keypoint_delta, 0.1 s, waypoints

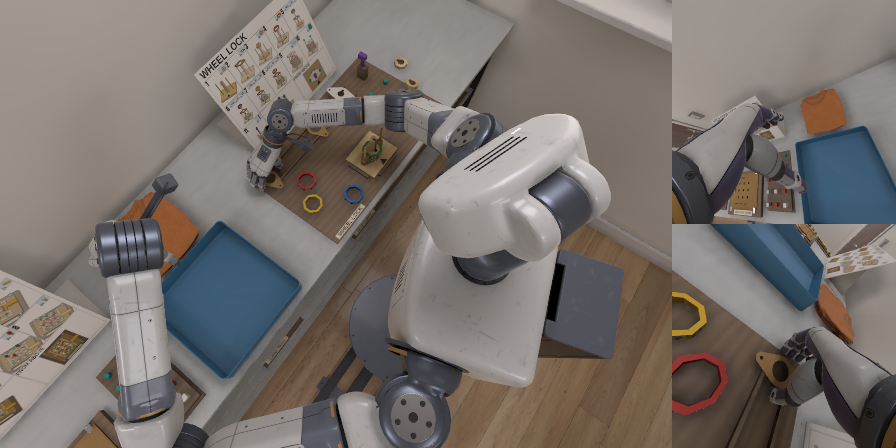R -237 1015 515, -7 100 4, -61 -1 -80, 60, tips 15 10 124, 21 85 126, 4 85 125, -13 85 122, -28 87 109. L -371 637 180, 0 100 0, 94 0 -35, 96, tips 15 12 123, 21 -106 124, 4 -106 125, -13 -107 122, -28 -104 102. Base. Camera 1880, -3 94 33, 100 3 0

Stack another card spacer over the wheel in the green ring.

R500504499496500497502500504t500500500i500500500m500500500r500500500l500500500 L500500500 B500500500
